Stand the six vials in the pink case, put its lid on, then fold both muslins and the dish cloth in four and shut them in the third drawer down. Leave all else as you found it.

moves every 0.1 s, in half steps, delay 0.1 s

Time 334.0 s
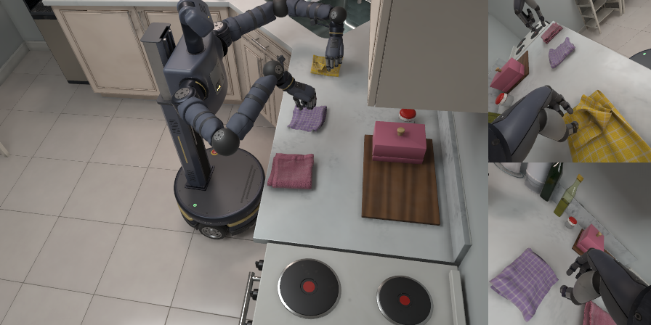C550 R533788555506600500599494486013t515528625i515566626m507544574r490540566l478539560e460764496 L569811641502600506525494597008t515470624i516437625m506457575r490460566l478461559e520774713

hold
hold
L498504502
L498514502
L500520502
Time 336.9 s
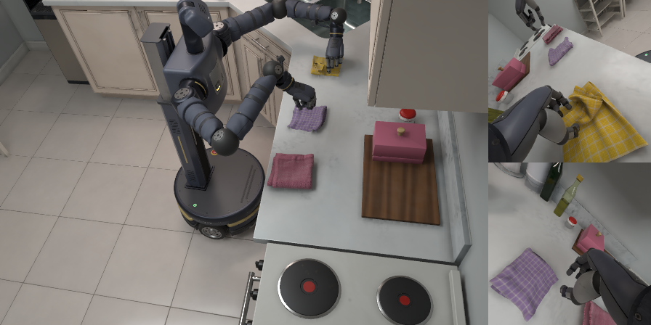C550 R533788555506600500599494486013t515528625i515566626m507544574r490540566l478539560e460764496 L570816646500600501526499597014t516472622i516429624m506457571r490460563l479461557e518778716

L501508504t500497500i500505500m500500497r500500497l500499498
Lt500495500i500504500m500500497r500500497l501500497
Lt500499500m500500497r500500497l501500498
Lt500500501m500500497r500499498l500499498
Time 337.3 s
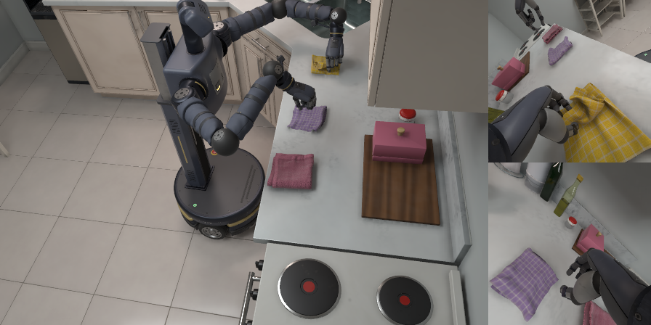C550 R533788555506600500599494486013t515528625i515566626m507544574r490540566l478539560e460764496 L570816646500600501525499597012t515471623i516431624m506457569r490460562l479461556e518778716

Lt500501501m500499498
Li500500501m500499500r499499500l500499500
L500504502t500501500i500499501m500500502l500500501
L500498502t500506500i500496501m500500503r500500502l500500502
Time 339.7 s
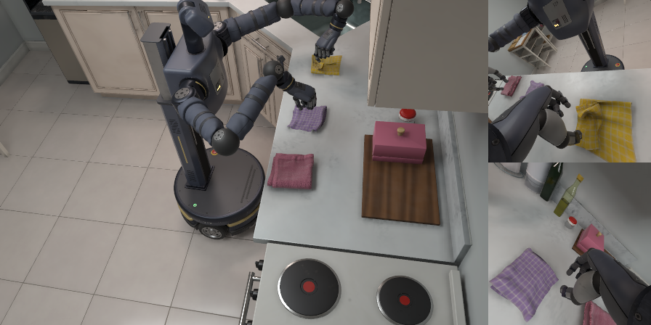C550 R533788555506600500599494486013t515528625i515566626m507544574r490540566l478539560e460764496 L563798643511599506587487548034t515487624i515420625m506456574r490460566l479461560e525767699

L489496496502526498500e499478490
L496500499502514498500e501492494
L498500500500504500500
hold
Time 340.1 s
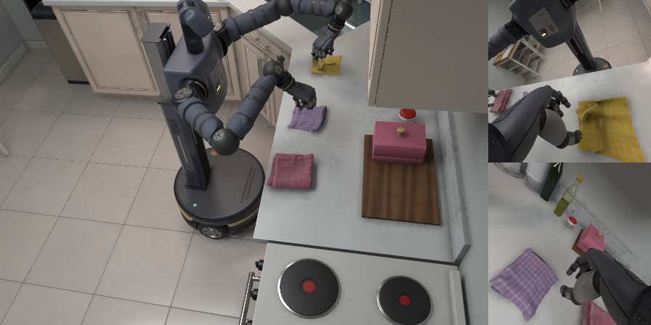C550 R533788555506600500599494486013t515528625i515566626m507544574r490540566l478539560e460764496 L561797643514599506593485533034t515487624i515420625m506456574r490460566l479461560e525763697

hold
L498504500498502502500e502498498
L496512503497504507500e502496498
L494520503496506513500e500498498
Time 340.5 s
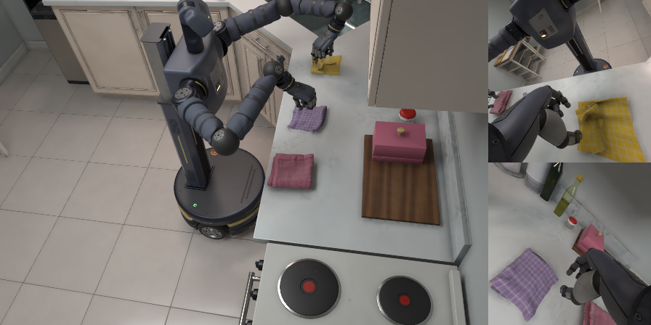C550 R533788555506600500599494486013t515528625i515566626m507544574r490540566l478539560e460764496 L561798643512599504594487533034t515487624i515420625m506456574r490460566l479461560e525763697

L492524503496508515500
L492528503496508513500
L492528503496508511500
L494528503497504507500
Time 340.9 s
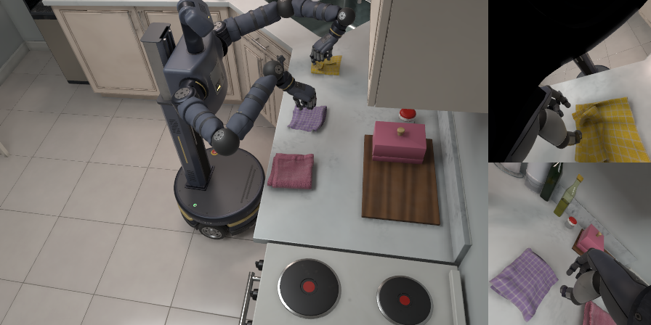C550 R533788555506600500599494486013t515528625i515566626m507544574r490540566l478539560e460764496 L559804643502600501596497528034t515487624i515420625m506456574r490460566l479461560e525765696

L498528500
L500526500
L500522500
L500516500
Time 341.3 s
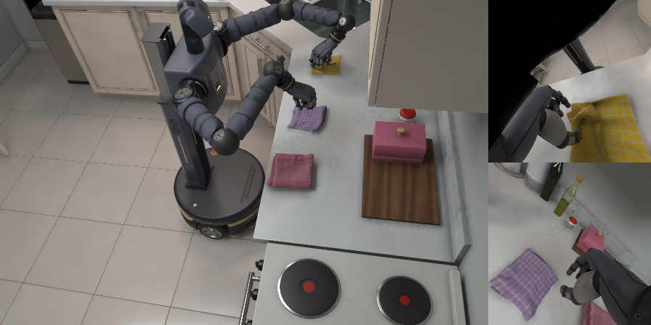C550 R533788555506600500599494486013t515528625i515566626m507544574r490540566l478539560e460764496 L558809643500600500596500527034t515487624i515420625m506456574r490460566l479461560e526769697

L500510500
L500506500
hold
hold
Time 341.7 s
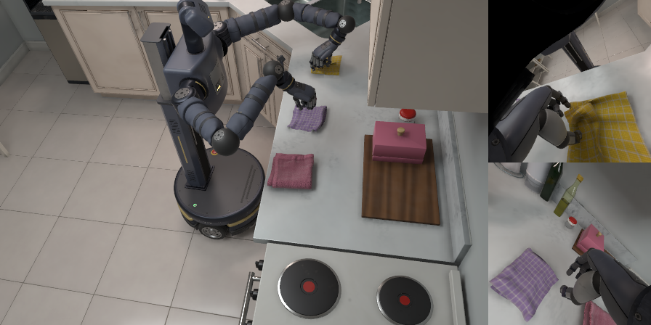C550 R533788555506600500599494486013t515528625i515566626m507544574r490540566l478539560e460764496 L559812643500600500596500527034t515487624i515420625m506456574r490460566l479461560e526770697

hold
L498498502t500495500i500505500
L499498506
L499500506t500495500i500505500
L499500506t500496500i500505500
Lt500496500
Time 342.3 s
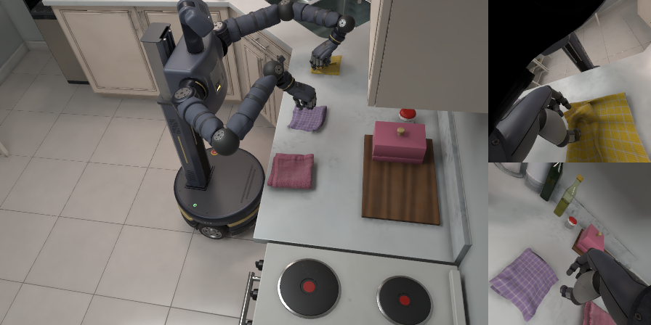C550 R533788555506600500599494486013t515528625i515566626m507544574r490540566l478539560e460764496 L558811644501600500596499527027t515483624i515424625m506456574r490460566l479461560e525770698

L500500502t500496500i500504500
L500500502t500496500i500504500
Lt500496500i500504500
Lt500496500i500504500
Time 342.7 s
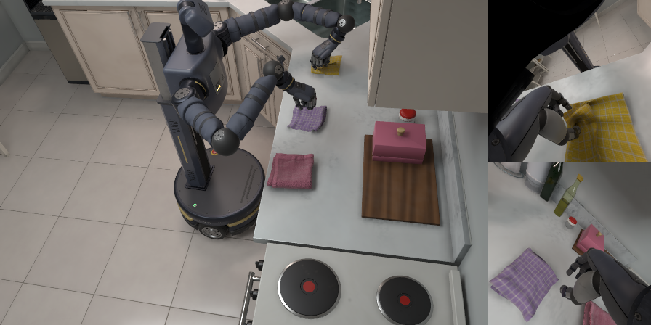C550 R533788555506600500599494486013t515528625i515566626m507544574r490540566l478539560e460764496 L558811645501600500596500527020t515478624i515429625m506456574r490460566l479461560e525770698

Lt500496500i500504500
Lt500496500i500505500
Lt500496500i500505500
L500498500t499496500i500505500
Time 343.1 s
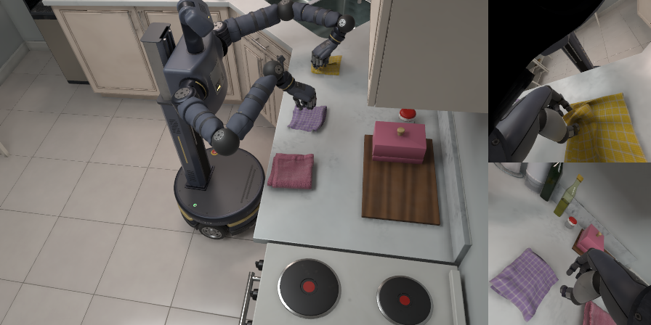C550 R533788555506600500599494486013t515528625i515566626m507544574r490540566l478539560e460764496 L558811645500600500596500527013t515473624i515434625m506456574r490460566l479461560e525770698

Lt500496500i501505500
L498496500t500496500i501505500
Lt500496500i501505500
L500498500t500496500i500505500
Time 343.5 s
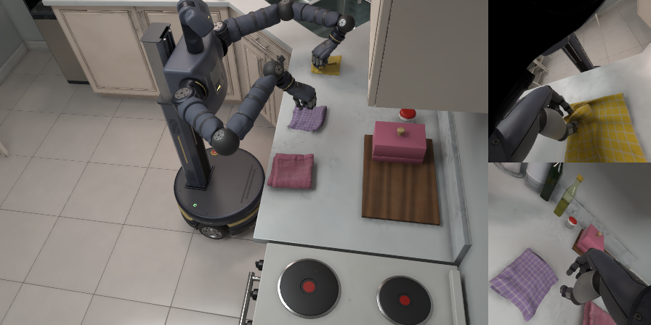C550 R533788555506600500599494486013t515528625i515566626m507544574r490540566l478539560e460764496 L558811645500600500596500527005t515468624i516440625m506456574r490460566l479461560e525770698

Lt500496500i500505500
Lt500495500i501505500
Lt500495500i501506500
Lt500495500i501506499
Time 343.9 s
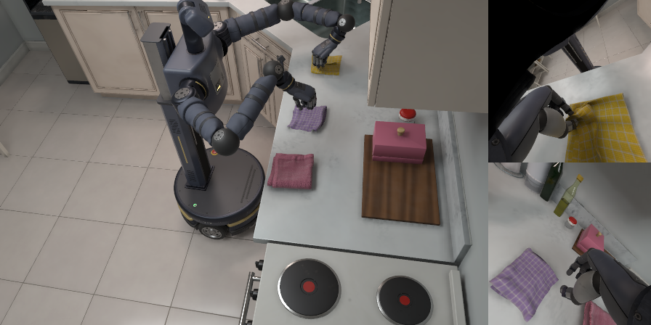C550 R533788555506600500599494486013t515528625i515566626m507544574r490540566l478539560e460764496 L558811645500600500596500527000t515464624i516446626m506456574r490460566l479461560e525770698

Lt500494500i501506498
Lt500492499
Lt500492498i501507498
Lt501485494i502515494m500500498r500500498l500499498
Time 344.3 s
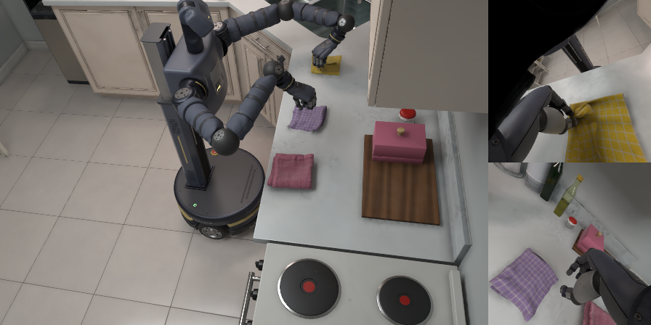C550 R533788555506600500599494486013t515528625i515566626m507544574r490540566l478539560e460764496 L558811645500600500596500527000t515462626i517447626m506456574r490460566l479461560e525770698

Lt502478490i504523490m500500497r500500497l501500497
Lt503475489i505525489m500500497r500500497l501500497
Lm500500497r500500497l501499497
Lm500500497r500500497l501500498
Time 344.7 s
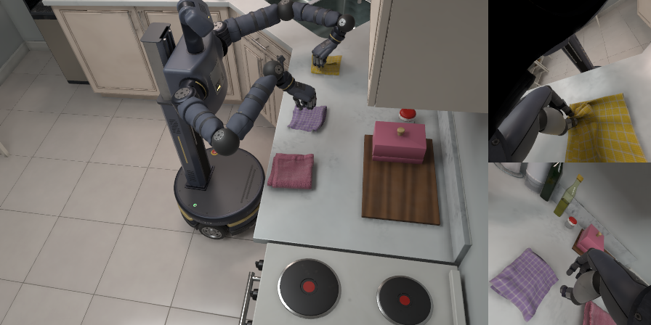C550 R533788555506600500599494486013t515528625i515566626m507544574r490540566l478539560e460764496 L558811645500600500596500527000t515462625i517448626m506456571r490460563l479461557e525770698

L501492504494502501500m500500497r500500497l500500498
L501486508488504498500m500500497r500500497l500500498
L502482514485504496500m500500497l500500498e491490524
L503480520483504496500m500500497r500499497l500499498
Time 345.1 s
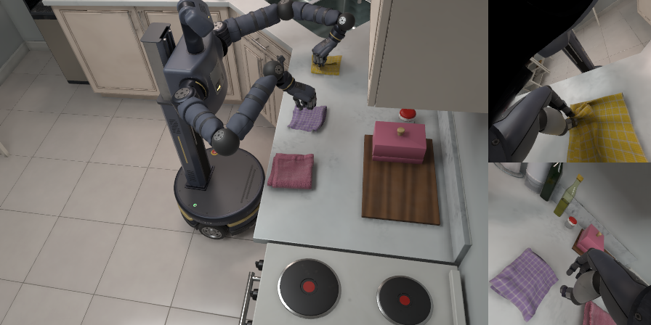C550 R533788555506600500599494486013t515528625i515566626m507544574r490540566l478539560e460764496 L559809645501600496597500525000t515463625i517449625m506456568r490460560l479460554e525770700

L503480522481504497500m500500497l500499498
L503484524481504497500
L506488527483504496500m500499498r500499499l500499499
L506492529483504496500
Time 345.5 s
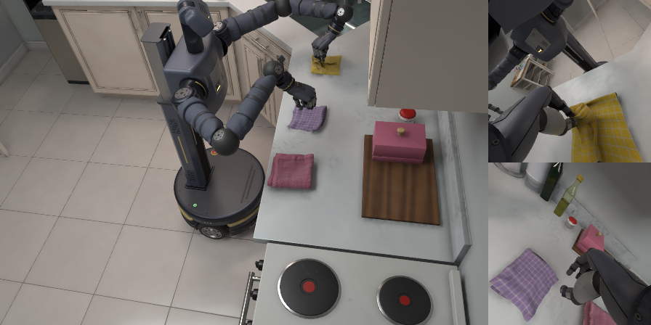C550 R533788555506600500599494486013t515528625i515566626m507544574r490540566l478539560e460764496 L559805650503598482597501522000t515463625i517449625m506456564r490459557l479459552e522769706

L504496530481502497500r499499499
L504500530481502497500r499499499
L506504529481504497500r499498499
L506506527483504496500
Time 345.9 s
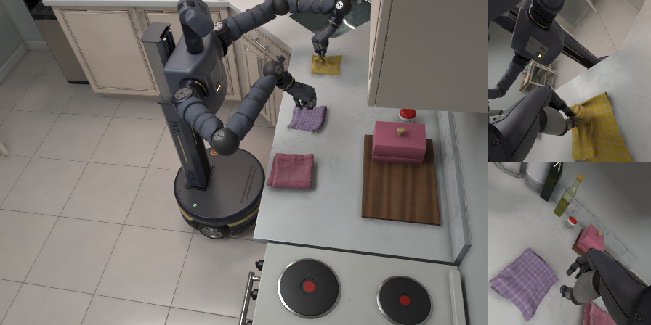C550 R533788555506600500599494486013t515528625i515566626m507544574r490540566l478539560e460764496 L561804655506595469598501520000t515463625i517449625m506455563r490458556l478459551e520771713

L503506518490502497500r500499500
L501502506
hold
hold
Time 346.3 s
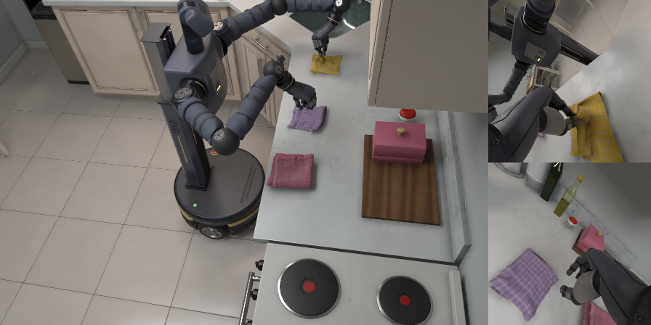C550 R533788555506600500599494486013t515528625i515566626m507544574r490540566l478539560e460764496 L561805659507592461598500518000t515463625i517449625m506455563r490457556l478458551e518773716

L502502512494502499500
L506506525487502496500
L507510531483502496500
L506512527481504497500e489506520
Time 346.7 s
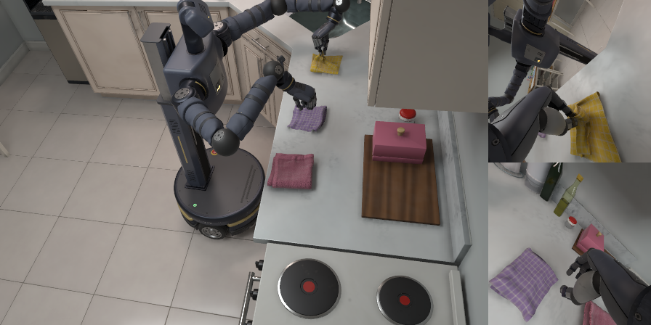C550 R533788555506600500599494486013t515528625i515566626m507544574r490540566l478539560e460764496 L562806661508590457599500517000t515463625i517449625m506455563r490457556l478458551e517774718

L508512525481504497500
L505514523481504497500
L505516521484504498500
L505514519486504498500
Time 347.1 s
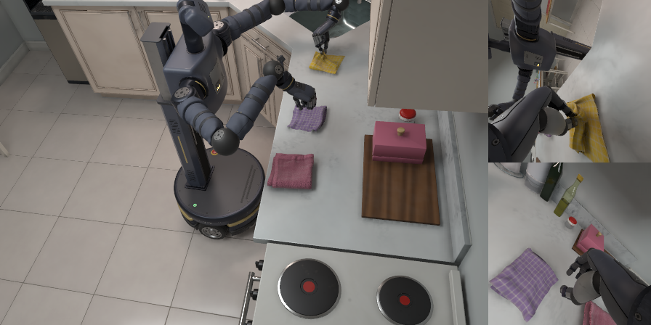C550 R533788555506600500599494486013t515528625i515566626m507544574r490540566l478539560e460764496 L564808666508583445599500515000t515463625i517449625m506455563r490457556l478458551e514777722

L504512514490502497500
L501510510492502499500
hold
L500502502498500500500
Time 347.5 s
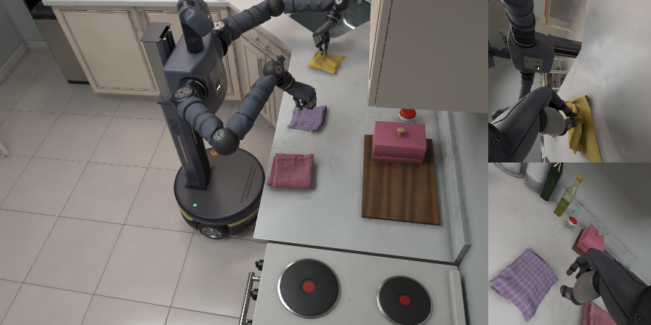C550 R533788555506600500599494486013t515528625i515566626m507544574r490540566l478539560e460764496 L564811670508578437599500512000t515463625i517449625m506455563r490457556l478458551e513779724

hold
hold
hold
L500500502
Lt502481493i503515494m500500502r500501501l500500501
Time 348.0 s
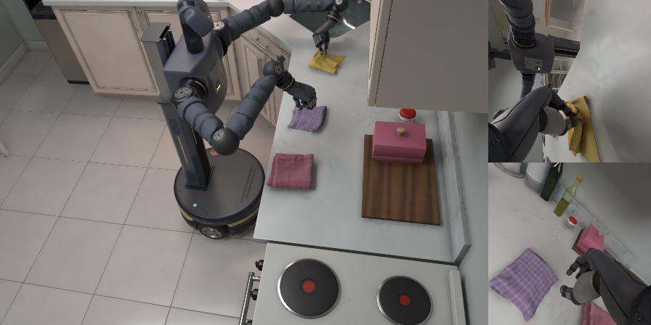C550 R533788555506600500599494486013t515528625i515566626m507544574r490540566l478539560e460764496 L565811670508577437599500513000t515463625i517449625m506455563r490457556l478458551e513779724

L501502504498500500500t501497497i500499498m500501507r500502505l501503503
L501502508t499509499i497486500m500501507r500501506l501502505
L503502510t499512499i495484499m500500506r500501504
L503500510502500500500t500512500i497485500m500500505r500500502l500500503
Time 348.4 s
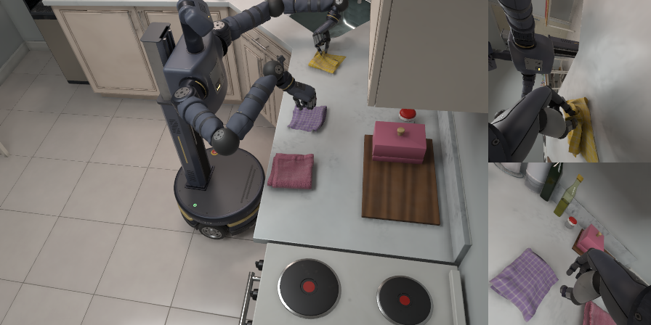C550 R533788555506600500599494486013t515528625i515566626m507544574r490540566l478539560e460764496 L565811671508576436599500512002t515466624i516442625m506456570r490458561l479461555e513780724

L504498512504500499500t500505500i499494500m500500502r500500502
L504496514508500501500m500500502r500500502l500500502
L504494514512500502500i500501500r500500502
L506490511514500502500r500500502l501500502
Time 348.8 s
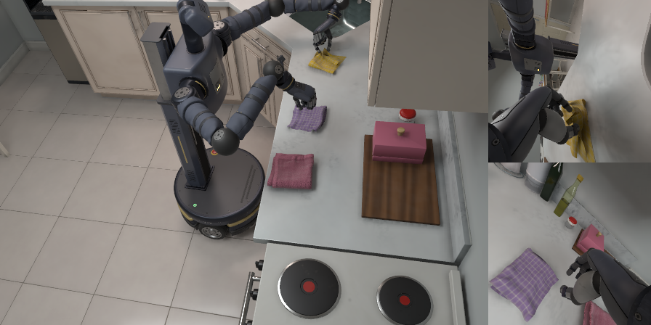C550 R533788555506600500599494486013t515528625i515566626m507544574r490540566l478539560e460764496 L566811674508579439599500512015t515474624i515432625m507456573r490459564l478461558e513779723

Re500502500 L504484512516494502500e503478493
L503478508521488503500r500501501e498472498
L501472504525486504500r500501501e501468494
L501468496527486504500e506462487
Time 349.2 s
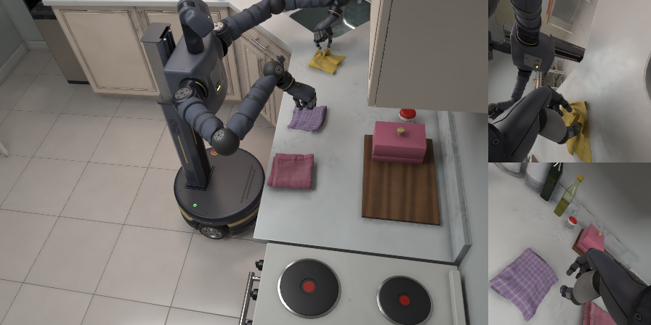C550 R533788555506600500599494486013t515528625i515566626m507544574r490540566l478539560e460764496 L567808676509587451598500518015t515474624i515432625m507456574r490459565l479461559e514775722

L500466488529486506500e507458481
L497468480531486508500e508452475
L497470476532486510500e511450466
L496472472530486510500e514450460
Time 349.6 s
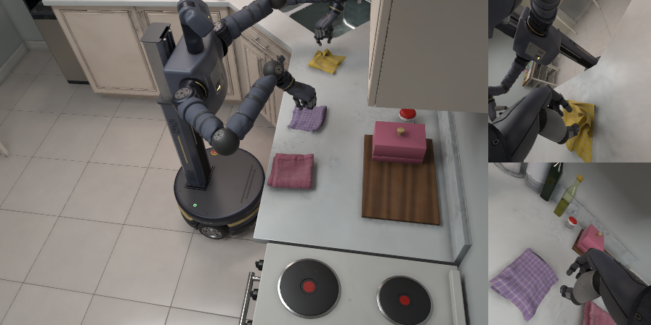C550 R533788555506600500599494486013t515528625i515566626m507544574r490540566l478539560e460764496 L566801674508596473596500528015t515474624i515432625m507456574r490460566l479461559e516766718

L496474470528486510500e512456458
L498478470525488508500e510460456
L498484474524486509500e508466458
L497490478517486508500
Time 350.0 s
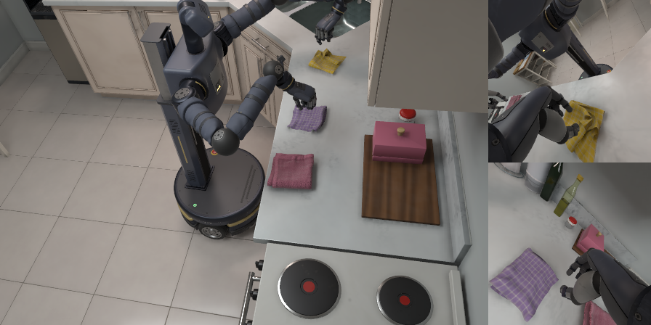C550 R533788555506600500599494486013t515528625i515566626m507544574r490540566l478539560e460764496 L566796669503600494593500538015t515474624i515432625m507456574r490460566l479461559e518756709

L498496488508492503500
L500500498
L500500500500500500500
hold
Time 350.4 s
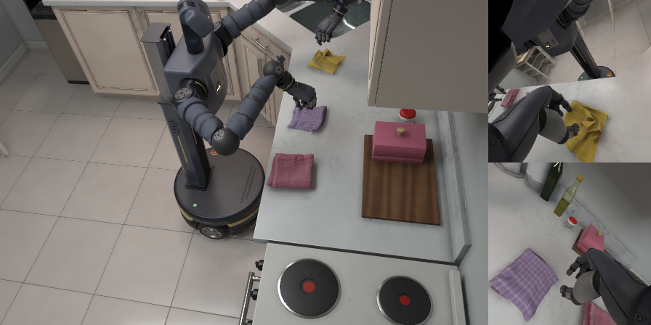C550 R533788555506600500599494486013t515528625i515566626m507544574r490540566l478539560e460764496 L565795667500600500590500543015t515474624i515432625m507456574r490460566l479461559e519754705

Lt500505500i500495500
L501502496502496498500t500513500i500487500
L503504490505490495500
L504504483509482491500i500493500
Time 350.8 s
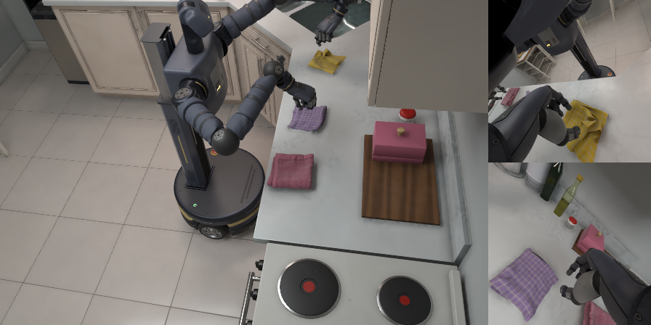C550 R533788555506600500599494486013t515528625i515566626m507544574r490540566l478539560e460764496 L566795666501600501589498545027t515482624i515424625m507456574r490460566l479461559e519754705

L505504479508476489500
L507504477508474489500
L507506477510476488500e492484501
L507508477510476488500e492482501
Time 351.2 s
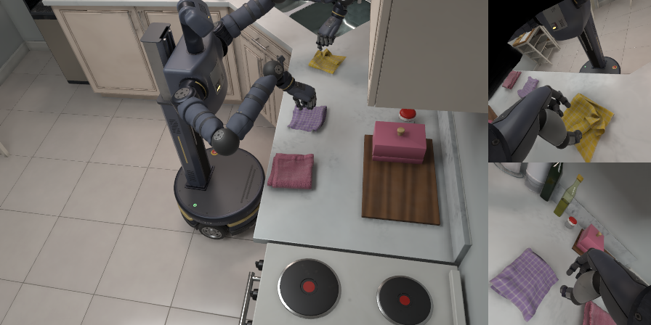C550 R533788555506600500599494486013t515528625i515566626m507544574r490540566l478539560e460764496 L567797662508599509580488559034t515487624i515420625m506456574r490460566l479461559e518752706

L506506475510474486500
L506506475510474486500
L507506477510476488500
L507508477510476488500
